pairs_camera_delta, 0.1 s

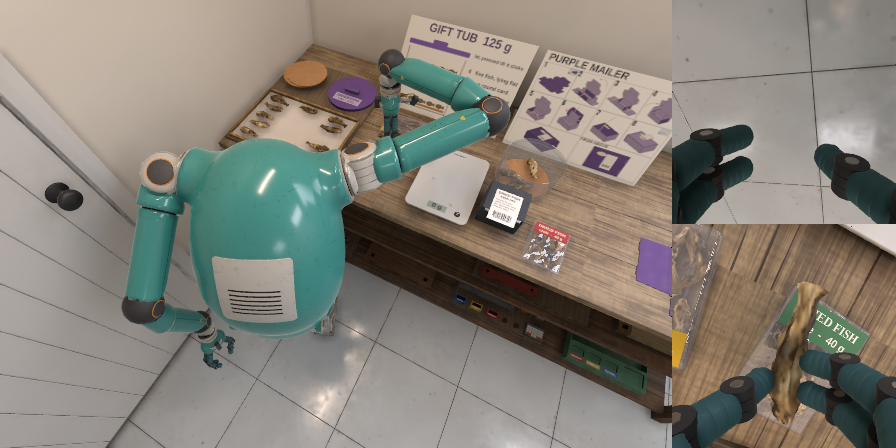R 174 -300 1117, 10 58 81, -1 82 -58, 14, tips 0 -15 145, 12 18 146, -12 15 146. L -418 494 1275, 13 74 66, 64 -57 52, 39, tips 0 29 146, 12 -28 146, -12 -28 146. Base. Camera 1678, -3 -51 -86

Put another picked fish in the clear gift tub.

R: position x=+61 y=+12 z=-18 rotation rx=-2.9 ry=-3.0 rz=-8.6 grip=-14 thumb thumb_x=+0 thumb_y=+8 thumb_z=-3 index index_x=+0 index_y=-5 index_z=-1 middle middle_x=+0 middle_y=-7 middle_z=-2 | L: position x=+0 y=+0 z=+0 grip=+1 thumb thumb_x=+0 thumb_y=+0 thumb_z=+0 index index_x=+0 index_y=+0 index_z=+0 middle middle_x=+0 middle_y=+0 middle_z=+0 | base forward=+0 left=+0 turn_left=+0.0
